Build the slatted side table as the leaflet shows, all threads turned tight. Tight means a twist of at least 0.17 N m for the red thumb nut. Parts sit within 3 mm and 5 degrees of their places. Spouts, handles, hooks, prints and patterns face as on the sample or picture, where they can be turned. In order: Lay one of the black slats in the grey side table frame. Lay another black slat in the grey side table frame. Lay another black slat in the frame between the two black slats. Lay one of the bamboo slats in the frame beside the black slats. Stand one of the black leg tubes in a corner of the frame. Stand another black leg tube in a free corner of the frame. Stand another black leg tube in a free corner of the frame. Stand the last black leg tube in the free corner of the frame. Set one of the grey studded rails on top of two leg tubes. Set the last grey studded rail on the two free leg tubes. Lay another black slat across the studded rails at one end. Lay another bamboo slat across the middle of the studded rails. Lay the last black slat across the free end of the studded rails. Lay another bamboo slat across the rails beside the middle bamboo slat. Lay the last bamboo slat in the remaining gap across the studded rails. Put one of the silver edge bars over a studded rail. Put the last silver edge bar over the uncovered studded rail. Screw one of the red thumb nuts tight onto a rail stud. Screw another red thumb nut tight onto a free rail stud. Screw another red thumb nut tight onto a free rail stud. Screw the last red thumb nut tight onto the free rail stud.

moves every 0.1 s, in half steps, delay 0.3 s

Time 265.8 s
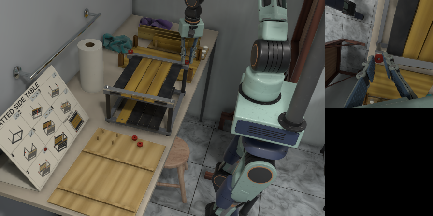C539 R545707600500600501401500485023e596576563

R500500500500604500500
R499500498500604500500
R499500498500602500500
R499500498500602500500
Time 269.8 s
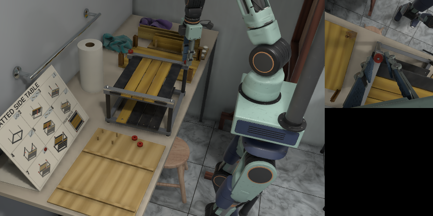C539 R545708600500600501542501409031e561572542

R501500502500398500500
R501500502500398500500
R502500499500396500500
R500500500500396500500
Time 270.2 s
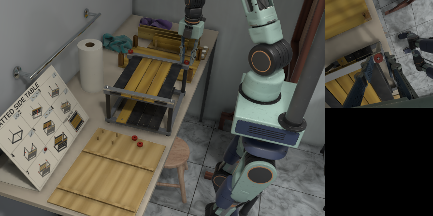C539 R545708600500600500595500468031e567571546

R500500500500396500500
R498498501500396500500e534500521
R500500500500402500500
R500500500500440500500
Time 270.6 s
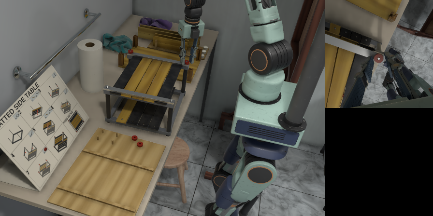C539 R545708600500600500590500544031e573571549

R499500498498480501500
hold
hold
R500502500500514500488
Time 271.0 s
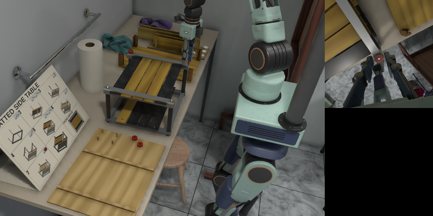C539 R545708600500600500551500586032e578571552

R500502500500532500500
R500500500500562500500
R499500498500590500500
R499500498500604500500
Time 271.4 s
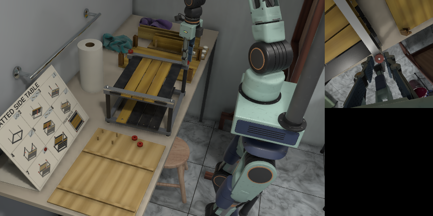C539 R545708600500600500557500582025e579571553

R499500498500606500496
R499500498500604500500
R499500498499606498500
R499500498497604499500
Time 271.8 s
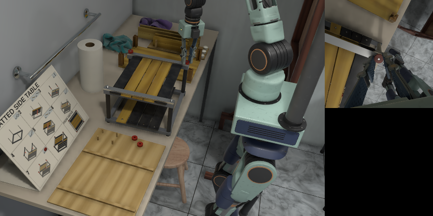C539 R545708600499600500596500528022e574571550

R499500498498600501500
R499500498500564500500
R500500500500526500500
R500500500500508500504
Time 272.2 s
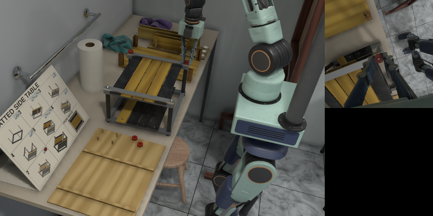C539 R545708600500600500588500453023e568571546

hold
hold
hold
hold
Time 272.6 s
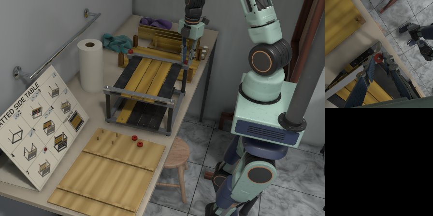C539 R545708600499600500578501437023e566572545

R502500499500502500510
hold
hold
hold
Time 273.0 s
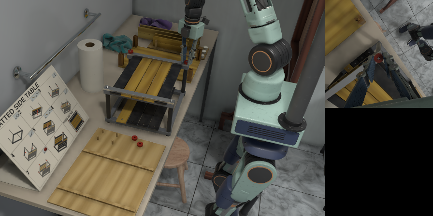C539 R545708600500600500578501437023e565572545

hold
hold
R500490500500500500509
R499478498
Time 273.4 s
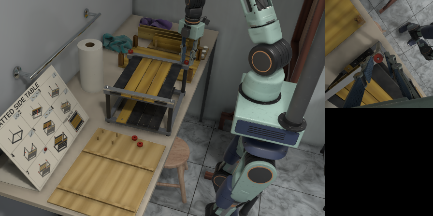C539 R545708600500600500577500437033e566571545

R495466491500496500500
R488460482500490500500
R481472465500482500500
R474490451500474500500
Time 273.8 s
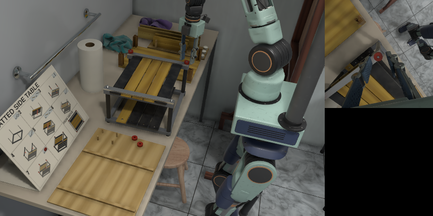C539 R545704599500600500577501437042e566570543

R467500438500468500500
R463502431500466500500
R461502428500466500500
R462502429500464500500
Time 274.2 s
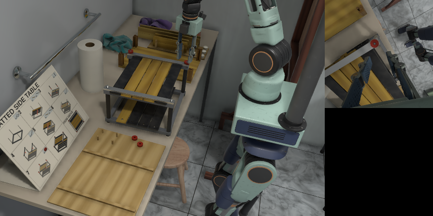C539 R540700591499600500586501450042e569566537

R462504429499464498500
R462504429499464498500
R462502429498464501500
R462502429498464501500
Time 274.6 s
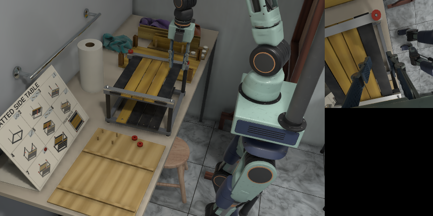C539 R532700575499600501597501475042e569564530

R461502428500464500500
R461502428500464500500
R461502428498464501500
R463502431498464501500
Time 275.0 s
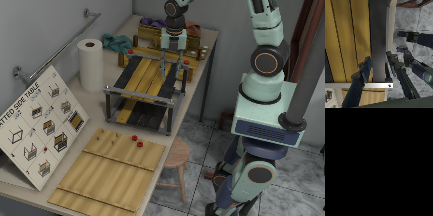C539 R523701559500600500600500502042e568563525

R461504430500464500500
R460504429500464500500
R462502429498464501500
R464502429498466501500
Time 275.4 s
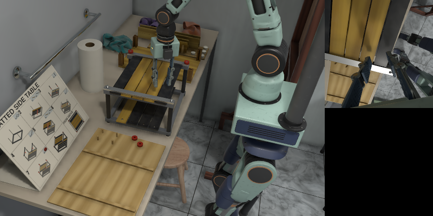C539 R516701545500600500596500527042e566563520

R462506429500464500500
R460514430500464500500
R464534433498468501500e459522495
R467558438498470501500e443534499
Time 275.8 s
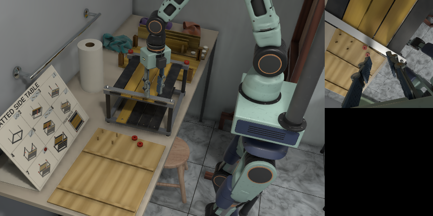C539 R506702527500600501584500555042e562564516

R474580455498476501500
R482592471498484501500
R492598484
R496600493501498502500
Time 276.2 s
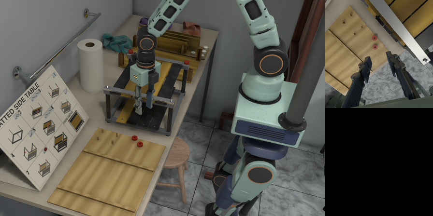C539 R498712513500600501568500574042e552569513

R500586500
R500570500
R501546502
R502528499
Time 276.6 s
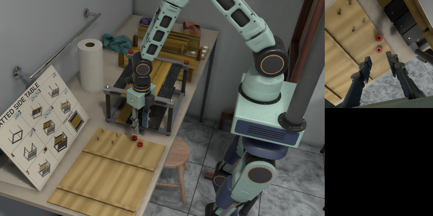C539 R496734510500600501563499577042e536582512

R500512500
hold
hold
hold
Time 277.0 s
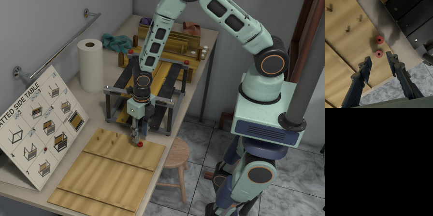C539 R496743510500600501564500577042e529591511

R501508502
R501520502
R500530500
R497536499
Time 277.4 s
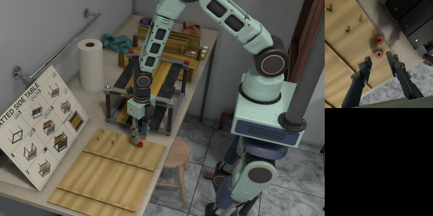C539 R496743510500600501564500577042e529591511

R500530500
R500520500
R500510500
hold
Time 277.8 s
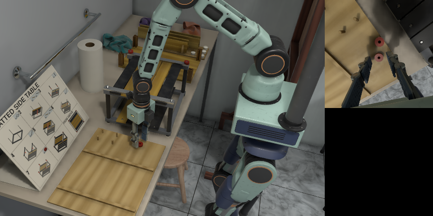C539 R496750510500600501564499577042e525596511

hold
hold
R500498500498500501478
hold
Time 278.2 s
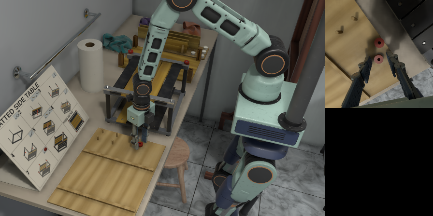C539 R496752510500600501564500577042e524598511

R500500500500500500500
hold
R500502500500500500494
hold
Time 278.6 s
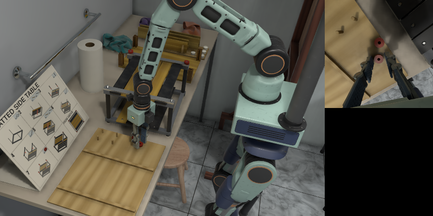C539 R496752510499600500564501577026e524598512

hold
hold
hold
hold
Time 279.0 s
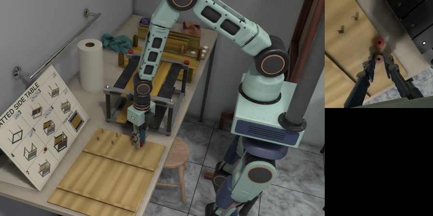C539 R496752510499600500564500577023e524598511

R500492500
R500480500
R500458500
R499438503500498500500
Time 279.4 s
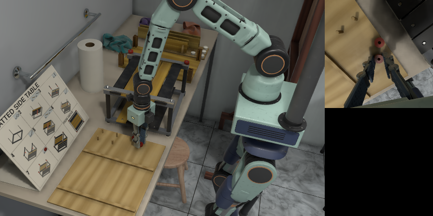C539 R496752510499600500564500577023e524598511

R493420508500496500500
R489410513501492497500
R481406519501488497500
R472408529500482500500
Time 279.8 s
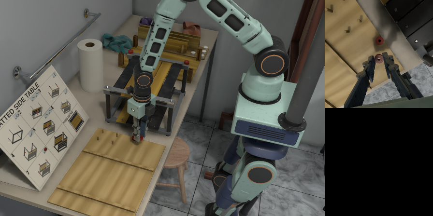C539 R496741511499600500563501578023e529591512

R462418539500474500500
R453430548499470498500
R447440553499466498500
R446448556500466500500
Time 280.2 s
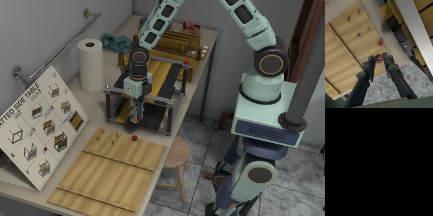C539 R491720516499600501554500584023e540578516

R446452556500466500500
R447454553500464500500e499512541
R446452556501464502500
R446452556501466502500
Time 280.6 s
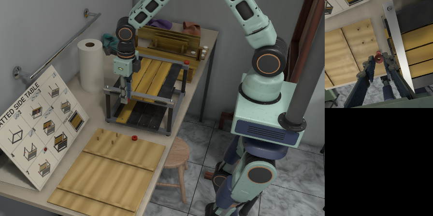C539 R480707528500600500530500595023e544577524

R451456549500468500500
R456462544500472500500
R465474537501478502500
R477488524501484502500
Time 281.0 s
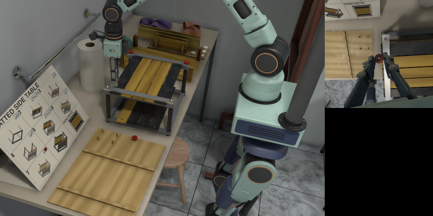C539 R468696540500600500504500600023e544580532

R488504511500492500500
R496516505500496500500
R498512501501486502500
R500502500500470500500
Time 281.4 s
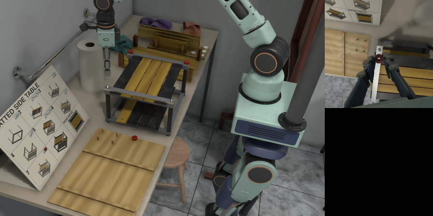C539 R462691547500600500489500599023e541584536

R500498500500444500500
R500500500500422500500
R500502500500412500500
R500500500500410500500
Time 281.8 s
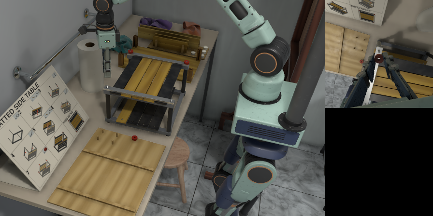C539 R461693547500600500471500596023e540586537

R500500500500410500500
R500500500498410501500
R500500500498410501500
R500500500500410500500
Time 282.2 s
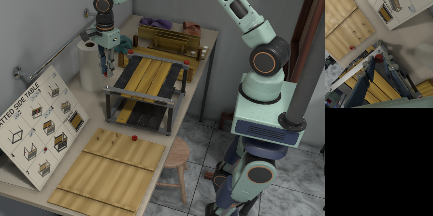C539 R461693547500600500418500558023e541587542

R500500500501410502500e507514526
R500500500501416502500
R501498502500448500500
hold
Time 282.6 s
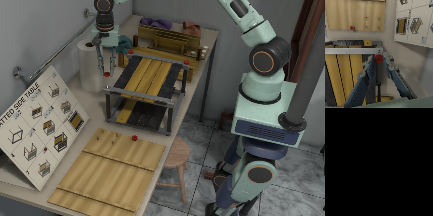C539 R461694547500600500400500492023e542589547

R499502498500498500500
hold
hold
R500506500
